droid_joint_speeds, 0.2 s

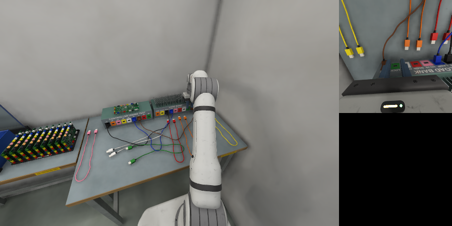R joints 22 47 66 0 67 -18, 687 -249 82, -1 0 -100, 5 100 0, 27. Torso joints 402. Base. Camera 6 125 644, 74 -23 -64, -30 -96 0

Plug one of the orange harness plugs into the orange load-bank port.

[-0.28, -0.40, 0.75, 0.05, -0.34, 0.41, 0.76, 0.000, 0.000, 0.000, 0.00]
